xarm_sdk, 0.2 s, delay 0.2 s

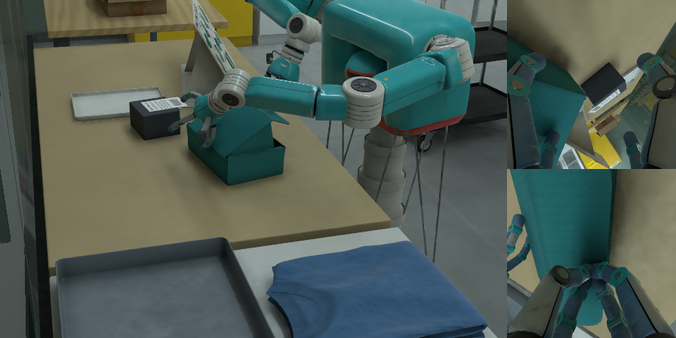R 416 19 942, 45 2 -89, -64 70 -31, 0, tips 0 -6 123, 5 0 123, 0 6 123, -5 0 123. L 621 -5 917, 17 -73 -66, 98 20 3, 119, tips 0 66 123, 67 0 123, 0 -66 123, -66 0 123. Base. Camera 1276 1531 1629, -42 -79 -45, -89 46 2
right.set_servo_cartesian([416.3, 18.7, 941.8, -161.1, 18.9, -131.1])
right.set_gripper_position(0)
right.move_thumb(0.0, -5.6, 122.9)
right.move_index(5.2, 0.0, 123.2)
right.move_middle(0.0, 5.8, 123.1)
right.move_ring(-4.8, 0.0, 122.8)
left.set_servo_cartesian([620.6, -4.7, 917.1, 177.5, 48.8, 99.9])
left.set_gripper_position(801)
left.move_thumb(0.0, 66.3, 123.1)
left.move_index(66.5, 0.0, 122.9)
left.move_middle(0.0, -65.9, 123.2)
left.move_ring(-66.2, 0.0, 122.8)
base.move(0.0, 0.0, 0.0)

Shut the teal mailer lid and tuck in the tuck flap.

right.set_servo_cartesian([427.1, 19.3, 925.0, -150.9, 26.7, -127.1])
right.move_thumb(0.0, 16.6, 106.1)
right.move_index(-26.5, 0.0, 95.9)
right.move_middle(0.0, -25.8, 96.3)
right.move_ring(26.4, 0.0, 95.3)
left.set_servo_cartesian([621.4, -4.4, 917.2, 180.6, 48.4, 102.2])
left.set_gripper_position(805)
left.move_thumb(0.0, 65.8, 122.8)
left.move_index(67.2, 0.0, 123.0)
left.move_middle(0.0, -66.6, 123.2)
left.move_ring(-66.2, 0.0, 122.9)
base.move(0.1, 0.0, 0.0)
